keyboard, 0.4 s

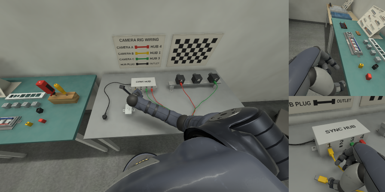R -92 613 465, -41 85 32, 61 0 79, 19, tips 14 23 124, 15 71 125, 6 43 74, -10 40 66, -21 39 60. L -635 439 24, -16 68 71, 98 0 21, 16, tips 15 -25 124, 15 -69 126, 6 -43 74, -10 -41 66, -21 -39 60. Base. Head -27 53. Camera 694, 0 80 60, 100 0 0

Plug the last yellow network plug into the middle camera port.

R> a10 f6 s2 x1 L> x1
